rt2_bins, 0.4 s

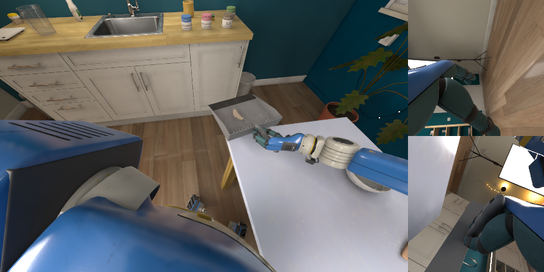R 499 -9 872, 64 70 -33, -74 68 1, 17, tips 16 31 124, 21 62 125, 5 63 125. L -218 219 509, -54 -52 -66, 81 -53 -25, 96, tips 15 12 123, 21 -106 124, 4 -106 125. Base. Camera 115 34 1292, 51 27 -82, 47 -88 0

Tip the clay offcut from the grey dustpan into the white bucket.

0 125 168 132 128 128 77 251 128 128 128 128 128 128 128 128 128 128 128 128 128 128 128 0 128 128 128 128 128 128 128 128 128 128 128 128
